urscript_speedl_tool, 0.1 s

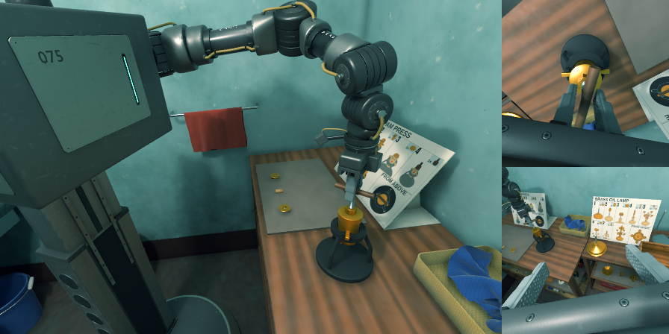R -79 59 -103, 78 47 42, 51 -7 -86, 110. L 221 349 474, 0 100 0, 65 0 76, 25. Base. Camera 586, -4 48 88, 100 8 0

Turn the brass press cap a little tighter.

speedl(in_tool([0.000, 0.000, 0.000, 0.00, 0.00, 0.00]), a=5) # right
rq_move(0) # right
speedl(in_tool([-0.002, 0.002, 0.006, 0.07, -0.02, 1.93]), a=5) # left
rq_move(211) # left
set_base([0.000, 0.000, 0.00])
